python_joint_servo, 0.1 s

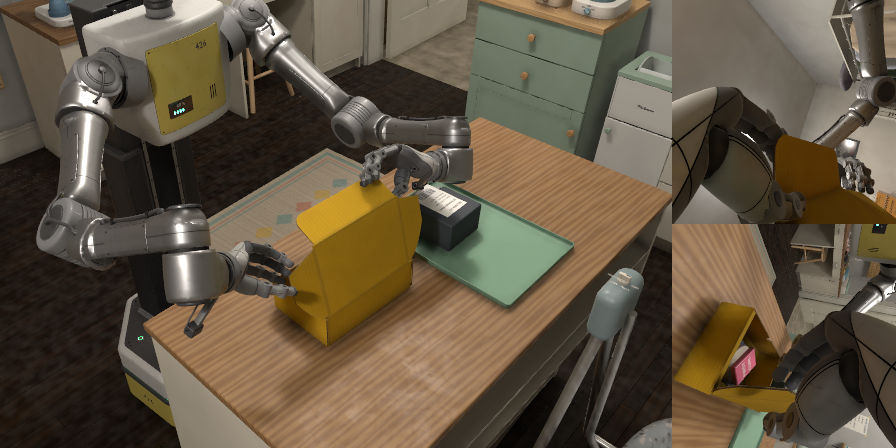R joints 53 52 -14 70 116 -104 -140, 704 -317 1039, 49 66 -57, -85 51 -14, 32, tips 15 27 134, 25 74 135, 6 75 135, -12 76 132. L joints 54 14 -3 62 128 -86 -109, 700 -37 1080, 14 -98 -17, 62 22 -75, 39, tips 14 -23 134, 24 -78 136, 7 -79 135, -11 -80 131. Torso joints 701. Base. Camera 1294 -911 1822, -49 61 -62, 79 62 -1
right.servo_j([0.922, 0.907, -0.241, 1.226, 2.033, -1.810, -2.449])
right.gripper.move(0.032)
right.move_thumb(0.015, 0.027, 0.134)
right.move_index(0.025, 0.074, 0.135)
right.move_middle(0.006, 0.075, 0.135)
right.move_ring(-0.012, 0.076, 0.132)
left.servo_j([0.947, 0.240, -0.053, 1.073, 2.226, -1.498, -1.905])
left.gripper.move(0.039)
left.move_thumb(0.014, -0.023, 0.134)
left.move_index(0.024, -0.078, 0.136)
left.move_middle(0.007, -0.079, 0.135)
left.move_ring(-0.011, -0.080, 0.131)
torso.move(0.701)
base.move(0.000, 0.000, 0.000)

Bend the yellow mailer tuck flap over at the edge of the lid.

right.servo_j([0.922, 0.906, -0.241, 1.226, 2.032, -1.809, -2.450])
right.move_thumb(0.014, 0.027, 0.134)
right.move_index(0.025, 0.075, 0.135)
left.servo_j([0.955, 0.229, -0.036, 1.066, 2.177, -1.610, -2.163])
left.gripper.move(0.041)
left.move_thumb(0.014, -0.022, 0.134)
left.move_index(0.025, -0.079, 0.136)
left.move_middle(0.007, -0.080, 0.135)
torso.move(0.702)
